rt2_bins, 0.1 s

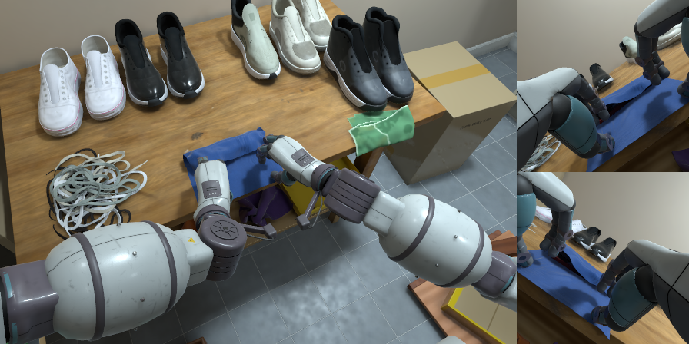R 595 -28 794, 51 10 -85, 84 16 52, 27, tips 21 32 153, 30 79 154, 6 80 154. L 601 114 794, 49 -10 -86, -85 17 -50, 27, tips 21 -31 154, 30 -79 154, 6 -79 155. Base. Camera 169 220 1495, 50 -25 -83, -43 -90 1

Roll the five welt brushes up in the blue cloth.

0 129 128 129 128 123 128 135 128 125 128 128 130 128 128 130 128 129 128 129 127 124 128 127 128 131 127 128 126 128 128 126 128 128 128 128
